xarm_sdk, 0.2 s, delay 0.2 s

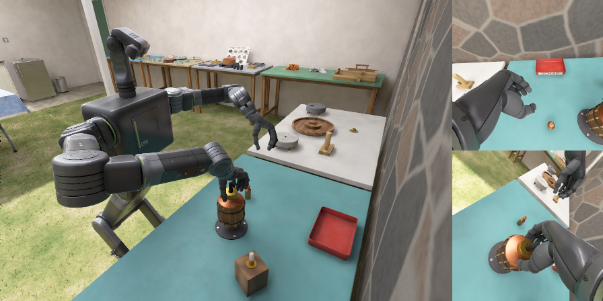R 433 -47 166, 0 -1 -100, 6 100 -1, 54, tips 15 12 125, 21 81 126, 4 81 125, -12 81 122, -28 83 109. L 474 192 234, 13 -41 -90, -95 -30 0, 28, tips 15 -26 125, 21 -68 125, 4 -69 126, -12 -69 122, -27 -71 109. Base. Camera 709 -621 688, -39 78 -49, 90 43 -2
right.set_servo_cartesian([433.4, -46.5, 165.5, -179.6, -0.1, 176.5])
right.set_gripper_position(476)
right.move_thumb(15.1, 12.5, 124.5)
right.move_index(20.6, 81.4, 125.8)
right.move_middle(4.1, 81.0, 125.1)
right.move_ring(-12.4, 80.9, 121.8)
right.move_little(-27.6, 83.3, 109.0)
left.set_servo_cartesian([473.9, 191.9, 233.6, 179.9, -25.5, -72.6])
left.set_gripper_position(244)
left.move_thumb(15.0, -25.8, 124.7)
left.move_index(21.1, -68.1, 125.3)
left.move_middle(4.1, -68.7, 125.7)
left.move_ring(-12.4, -69.1, 121.7)
left.move_little(-27.2, -71.2, 109.0)
base.move(0.0, 0.0, 0.0)

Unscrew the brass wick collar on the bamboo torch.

right.set_servo_cartesian([433.6, -44.3, 166.4, -179.8, 0.0, 146.7])
right.set_gripper_position(478)
right.move_thumb(15.0, 12.6, 124.6)
right.move_index(20.6, 81.8, 125.8)
right.move_middle(4.1, 80.9, 124.9)
right.move_ring(-12.4, 80.5, 121.8)
right.move_little(-27.2, 82.6, 109.0)
left.set_servo_cartesian([474.2, 192.5, 233.1, 179.9, -25.4, -72.6])
left.move_thumb(15.1, -25.5, 124.8)
left.move_index(21.1, -68.3, 125.3)
left.move_middle(3.9, -68.1, 126.0)
left.move_ring(-12.4, -68.4, 121.7)
left.move_little(-27.2, -71.1, 109.0)
base.move(-0.1, -0.1, 0.0)
